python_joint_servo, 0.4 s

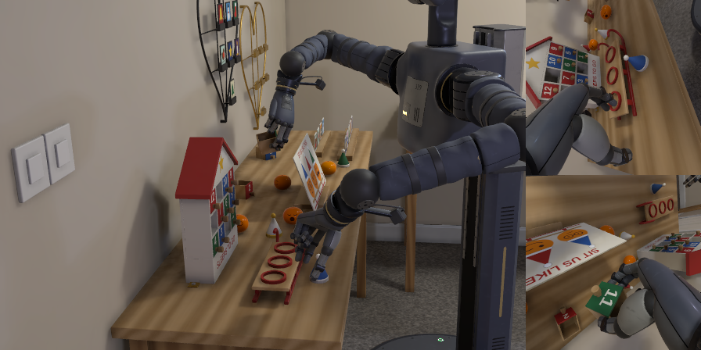R joints 119 71 -115 131 88 -64 -38, 431 -267 203, 37 -41 -83, 7 91 -42, 47, tips 14 14 124, 24 77 125, 6 75 125, -10 42 56, -21 41 51. L joints 87 79 -102 91 130 -50 -106, 517 395 106, 42 0 -91, 0 100 0, 72, tips 15 -3 124, 24 -90 126, 6 -90 126, -10 -40 66, -21 -39 59. Torso joints 641. Base. Camera 845 1582 667, -19 -94 -29, -98 21 -4
right.servo_j([2.077, 1.238, -2.013, 2.285, 1.532, -1.125, -0.656])
right.gripper.move(0.047)
right.move_thumb(0.014, 0.014, 0.124)
right.move_index(0.024, 0.077, 0.125)
right.move_middle(0.006, 0.075, 0.125)
right.move_ring(-0.010, 0.042, 0.056)
right.move_little(-0.021, 0.041, 0.051)
left.servo_j([1.517, 1.378, -1.789, 1.595, 2.277, -0.879, -1.853])
left.gripper.move(0.072)
left.move_thumb(0.015, -0.003, 0.124)
left.move_index(0.024, -0.090, 0.126)
left.move_middle(0.006, -0.090, 0.126)
left.move_ring(-0.010, -0.040, 0.066)
left.move_little(-0.021, -0.039, 0.059)
torso.move(0.641)
base.move(0.000, 0.000, 0.000)

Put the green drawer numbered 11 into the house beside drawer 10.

right.servo_j([2.020, 0.922, -1.969, 2.298, 1.293, -1.028, -0.155])
right.gripper.move(0.032)
right.move_thumb(0.015, 0.033, 0.121)
right.move_index(0.023, 0.069, 0.124)
right.move_middle(0.006, 0.064, 0.123)
right.move_little(-0.021, 0.040, 0.052)
left.servo_j([1.518, 1.377, -1.788, 1.594, 2.279, -0.882, -1.853])
left.move_index(0.024, -0.090, 0.125)
left.move_middle(0.006, -0.091, 0.126)
left.move_little(-0.022, -0.039, 0.060)
